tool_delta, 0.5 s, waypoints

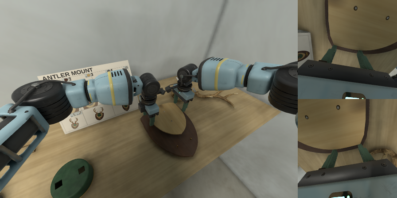R 177 441 434, 1 100 0, -44 1 90, 65. L -3 441 342, -2 100 0, 45 0 -89, 64. Base. Head 0 42. Camera 1367, 0 67 74, 100 0 0

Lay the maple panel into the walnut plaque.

R504501523500501501499 L504501523500501499499 B500500500
